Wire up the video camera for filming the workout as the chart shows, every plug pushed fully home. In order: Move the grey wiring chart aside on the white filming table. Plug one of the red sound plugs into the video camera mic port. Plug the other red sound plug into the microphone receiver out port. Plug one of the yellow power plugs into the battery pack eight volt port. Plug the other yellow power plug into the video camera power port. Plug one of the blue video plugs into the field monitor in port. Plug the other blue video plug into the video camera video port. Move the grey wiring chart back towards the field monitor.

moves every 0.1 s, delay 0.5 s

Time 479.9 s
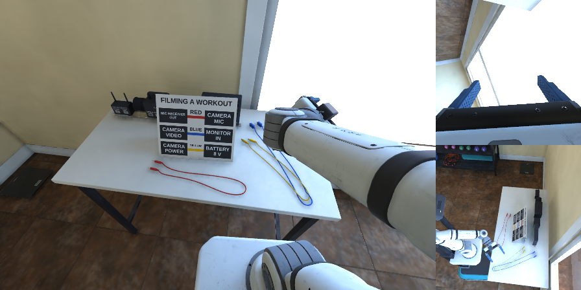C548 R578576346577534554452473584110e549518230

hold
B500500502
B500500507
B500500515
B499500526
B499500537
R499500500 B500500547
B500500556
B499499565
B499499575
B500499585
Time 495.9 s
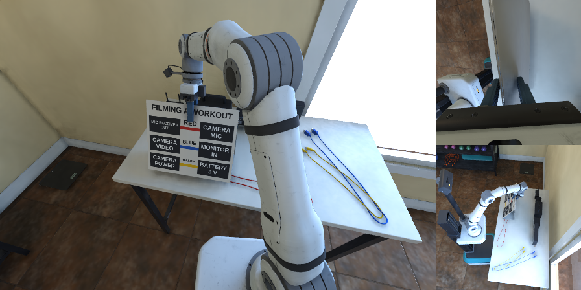C548 R477609381494594466518535592033e518531318

R458502488
R465505490
R476509493499501500500
R487513496
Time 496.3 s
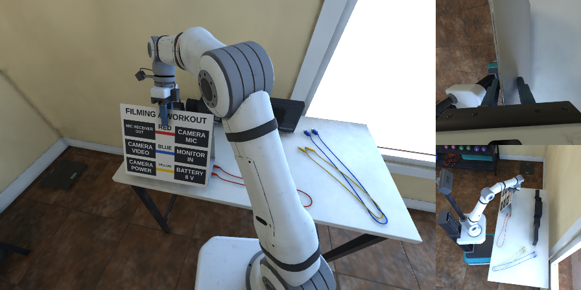C548 R455609375494594466518535592033e509534318

R495515498
R499514499
R500511499
R500508500
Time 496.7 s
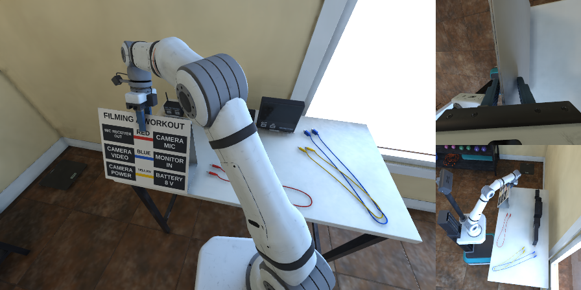C548 R438610370493594466519535592033e500539318

R500504500
hold
hold
R501500499500500500533
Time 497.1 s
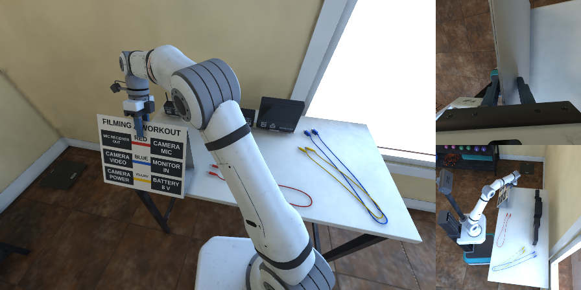C548 R436617370493594465520535591033e497541318

hold
hold
hold
hold
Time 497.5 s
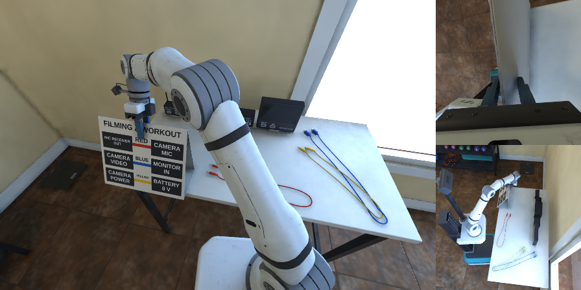C548 R435619370493594465520535591033e497542319

hold
R500497501
R501485506
R502472511
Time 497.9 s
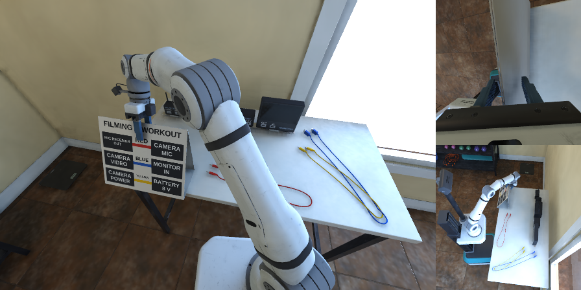C548 R436619370493594465520535591054e497541319

R503466513
R504467514501500501500
R507474515502500504500
R510481515503500507460
